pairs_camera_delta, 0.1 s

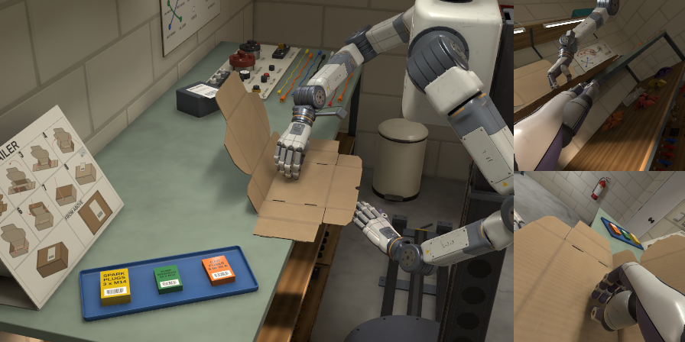R 107 7 1784, -9 95 30, -37 25 -89, 10, tips 15 35 124, 22 60 126, 4 60 125, -12 60 122, -28 62 109. L 298 185 1728, -32 37 87, 34 91 -26, 29, tips 55 -104 74, 27 -143 97, 4 -153 102, -18 -145 98, -40 -123 85. Base. Camera 1704, 1 -88 -47

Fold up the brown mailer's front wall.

R: position x=+0 y=+10 z=+5 rotation rx=+0.0 ry=+0.1 rz=-0.3 grip=+2 thumb thumb_x=+0 thumb_y=-2 thumb_z=+0 index index_x=+0 index_y=+0 index_z=+0 middle middle_x=+0 middle_y=+0 middle_z=+0 ring ring_x=+0 ring_y=+0 ring_z=+0 little little_x=+0 little_y=+0 little_z=+0 | L: position x=-2 y=-21 z=-12 rotation rx=+0.1 ry=+0.1 rz=-0.1 grip=-1 thumb thumb_x=+0 thumb_y=+0 thumb_z=+0 index index_x=+0 index_y=+0 index_z=-1 middle middle_x=+0 middle_y=+0 middle_z=+0 ring ring_x=+0 ring_y=+0 ring_z=+0 little little_x=+0 little_y=+0 little_z=+1 | base forward=+0 left=+0 turn_left=+0.0
